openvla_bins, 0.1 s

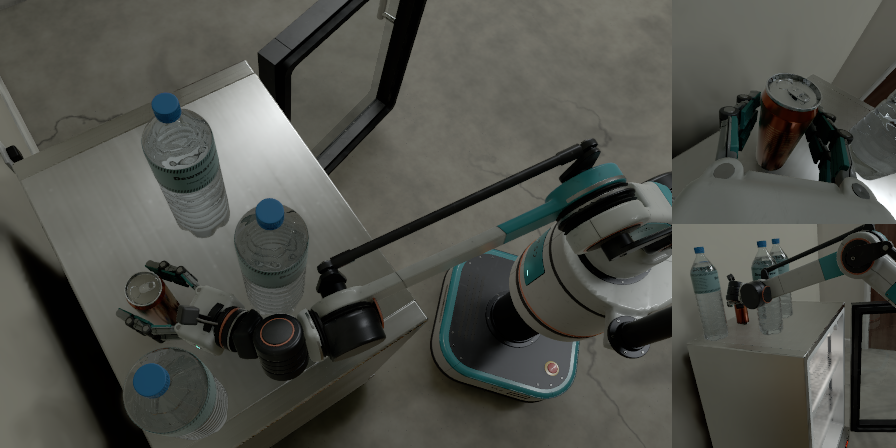R -300 114 883, -89 -24 40, 40 -84 38, 74. Camera 1995, 8 -39 -92

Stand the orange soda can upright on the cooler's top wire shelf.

128 128 128 128 128 128 108
